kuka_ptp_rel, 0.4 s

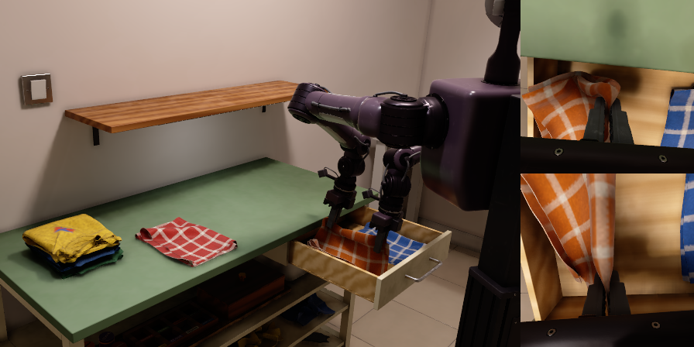R joints 73 3 -108 92 -65 -20 144, 341 89 765, 4 13 -99, 54 -84 -8, 4. L joints 90 26 -121 90 -65 -11 6, 496 181 784, 11 18 -98, 54 -83 -9, 6. Torso joints 727. Base. Camera -951 828 1492, 91 -25 -33, -25 -97 4

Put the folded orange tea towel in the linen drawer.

R: PTP_REL {A1 -1.16, A2 7.21, A3 -1.91, A4 -0.26, A5 7.26, A6 2.20, A7 -8.68}
R: GRIP(0.8)
L: PTP_REL {A1 -5.27, A2 -12.14, A3 0.10, A4 -15.99, A5 -1.17, A6 3.58, A7 -1.81}
L: GRIP(7.2)
